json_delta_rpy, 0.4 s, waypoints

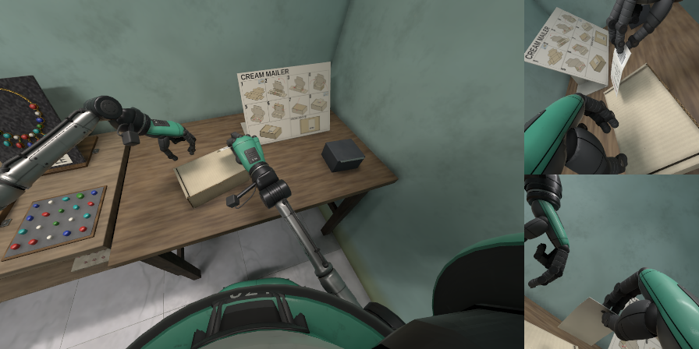R 522 32 183, 78 34 -53, 48 21 85, 0, tips 15 43 124, 23 54 125, 6 54 124, -10 43 56, -22 42 50. L 537 200 155, 0 -1 -100, -51 86 -1, 37, tips 15 -21 124, 23 -73 125, 6 -73 125, -10 -40 66, -21 -39 60. Base. Head -7 49. Camera 106 -9 571, 60 -8 -79, -12 -99 1

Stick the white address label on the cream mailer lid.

{"right": {"position": {"x": 8.2, "y": 68.1, "z": -0.1}, "rotation": {"roll": -0.1, "pitch": -0.1, "yaw": 3.0}, "thumb": {"thumb_x": 1.4, "thumb_y": 9.9, "thumb_z": -3.6}, "index": {"index_x": -1.1, "index_y": -6.3, "index_z": -2.5}, "middle": {"middle_x": -0.6, "middle_y": -5.1, "middle_z": -2.3}, "ring": {"ring_x": -0.1, "ring_y": 0.2, "ring_z": -0.1}, "little": {"little_x": 0.6, "little_y": -0.8, "little_z": 0.5}}, "left": {"position": {"x": -0.1, "y": 0.1, "z": 0.0}, "thumb": {"thumb_x": 0.1, "thumb_y": 0.1, "thumb_z": 0.0}, "index": {"index_x": 0.3, "index_y": -0.4, "index_z": 0.1}, "middle": {"middle_x": -0.1, "middle_y": 0.5, "middle_z": -0.3}, "ring": {"ring_x": 0.1, "ring_y": 0.2, "ring_z": -0.7}, "little": {"little_x": -0.1, "little_y": 0.1, "little_z": -0.5}}, "base": {"forward": -0.2, "left": 0.0, "turn_left": 0.0}, "head": {"pan": -0.1, "tilt": -0.1}}
